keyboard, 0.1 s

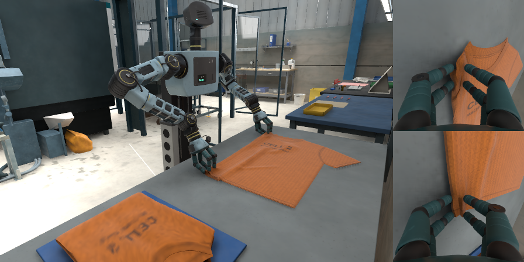R 42 460 902, 41 85 -34, 66 -53 -54, 19, tips 18 -19 131, 19 16 131, -19 17 130, -19 -17 130. L 427 459 1372, 40 85 -34, 66 -53 -54, 18, tips 18 18 131, 19 -16 130, -19 -16 131, -19 16 131. Base. Camera 486, -1 31 95, 100 2 0

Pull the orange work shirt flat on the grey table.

R> a1 r1 w1 z15 index 0 1 0 middle 0 1 0 L> a1 r1 w2 z15 thumb 0 1 -1 ring 0 1 0
